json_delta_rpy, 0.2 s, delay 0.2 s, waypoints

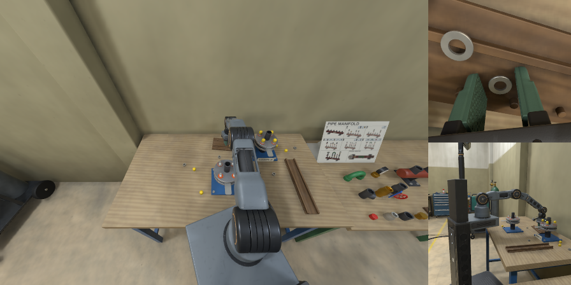R 633 -209 842, 0 0 -100, 2 100 0, 33. Base. Head -21 48. Camera 14 138 1610, 63 -24 -74, -36 -93 0

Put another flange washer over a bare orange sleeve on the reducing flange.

{"arm": {"position": {"x": -0.2, "y": 0.1, "z": 0.3}, "rotation": {"roll": 0.0, "pitch": 0.0, "yaw": 0.1}, "grip": 0.00}}
